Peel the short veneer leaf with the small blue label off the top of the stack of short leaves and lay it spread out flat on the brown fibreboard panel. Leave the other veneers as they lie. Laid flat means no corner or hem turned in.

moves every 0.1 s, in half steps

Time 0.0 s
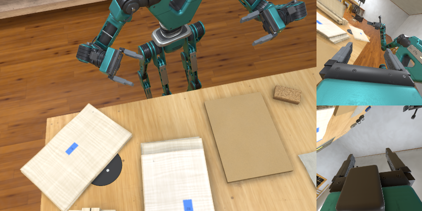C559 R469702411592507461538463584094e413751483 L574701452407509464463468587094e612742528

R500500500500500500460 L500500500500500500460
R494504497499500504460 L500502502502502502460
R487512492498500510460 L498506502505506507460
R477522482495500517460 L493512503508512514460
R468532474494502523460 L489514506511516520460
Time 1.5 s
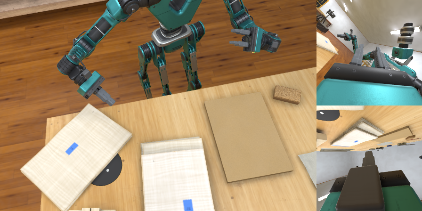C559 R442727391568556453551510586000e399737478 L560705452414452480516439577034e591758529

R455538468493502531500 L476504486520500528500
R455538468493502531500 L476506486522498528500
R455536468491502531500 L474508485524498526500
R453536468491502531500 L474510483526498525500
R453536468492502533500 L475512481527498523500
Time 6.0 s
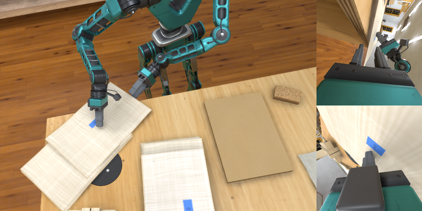C559 R419771392491573432510568572000e396737497 L452771430434524429484403482034e558741489

R513500518 L488504486
R505502507 L495502495
R502502502
hold
L500500500500500500466
R500488500498502500500 L502500500
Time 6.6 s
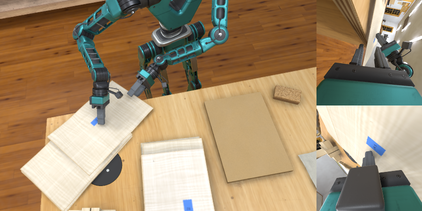C559 R420771394491573432510568572000e396737499 L451772428434524429484403482034e556741489

R498470498494504501500 L504500503
R495444495489504502500
R490420490485506504540
R478408484481510503540
R468406476479510503540
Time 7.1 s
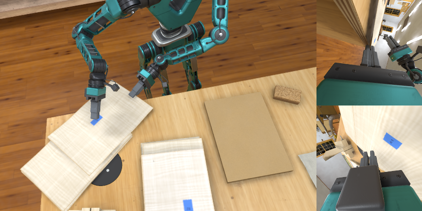C559 R416752391485563424513577562012e396737498 L452771429434524429484403482002e556741489

R460408471479510503540
R457408468477510502540
R457408468478510500540 L504490501498500502500
R456408470480510501540 L508474501495498503500
R458410471481510503540 L514452500491496507500
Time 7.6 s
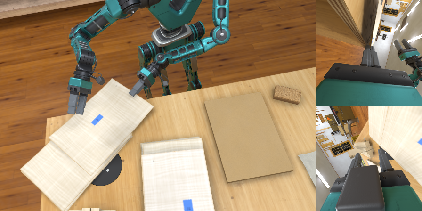C559 R405727383477547415517588544057e394734492 L453768429434521428486402485002e558741489

R460416473481510503540 L518432499486496512500e525494496
R467430478484508501532 L527414498483494515500e533494498
R476450484487506502500 L539402497481490515500
R487472492492504501500 L558404494481486515500
R494488497 L579418489481480515500
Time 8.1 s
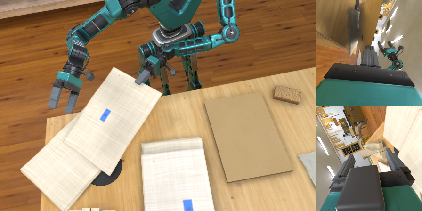C559 R398712378471537412518593533094e393731486 L464744428440501420499400499002e568740489

L596440486484476511500
L607458482486474508500e561506523
L611476480491472507500e561504525
L615490479495472503500
L615500479498472502500
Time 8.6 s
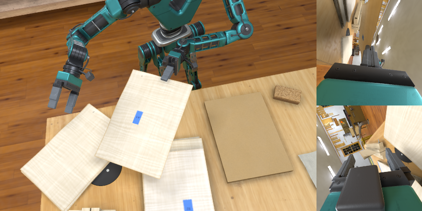C559 R398712378471537411518593533094e393731486 L495736423462492408503400508002e584741495

L615506479498470502500
L615510481498470502500e547502534
L615510481498472502500e547496532
L614508483498474500500e545496534
L616512485498474500500e545496536
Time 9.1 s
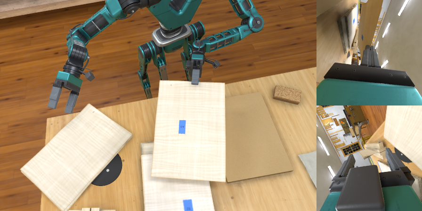C559 R398712378471537412518593533094e393731486 L526738418487491401501400509002e598741505

L615514489500476500500e542494538
L614518495502476500500e542492540
L611520501502480500500e543488544
L608524506502484500500e543486546
L598524511502486500500e539486545
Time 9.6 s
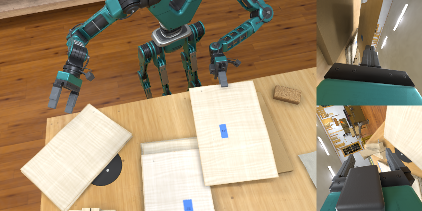C559 R398712378471537411518593533094e393731486 L557744418506493400499400507002e610738517

L581522512502490500500e532486540
L559516510502494500500
L541512507502496500500
L524508504
L510504502
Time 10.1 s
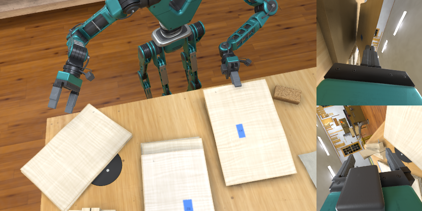C559 R398712378471537412518593533094e393731486 L570748420510495401499400505002e616735524

L502500500
hold
hold
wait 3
L500508500504500501500
L500518502510500502500
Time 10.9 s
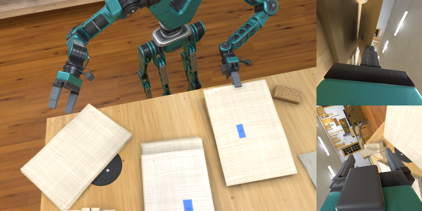C559 R398712378471537412518593533094e393731486 L570749420510498401500400502002e616735525

L499526504516500503500
L499532504520500503500
L502536502522500502500
L502536502524500502500
L500534502524500502500
